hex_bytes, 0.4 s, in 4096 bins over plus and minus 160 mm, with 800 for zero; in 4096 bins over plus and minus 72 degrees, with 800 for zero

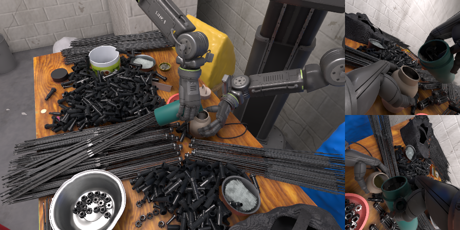R 42 570 509, -31 93 20, 32 30 -90, 53, tips 16 6 105, 17 71 105, 3 72 105, -11 70 102, -23 63 91. L 95 652 519, -93 35 -12, -13 0 99, 59, tips 13 -5 104, 18 -75 105, 4 -77 105, -10 -77 102, -22 -75 92. Camera 703, 1 76 64, 100 -1 0

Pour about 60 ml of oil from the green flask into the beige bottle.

80080080080080080086E80080080080080080080080080080080080080080080080080080080080080073E80080080080080080080080080081180D7FE7EE7FB7FD
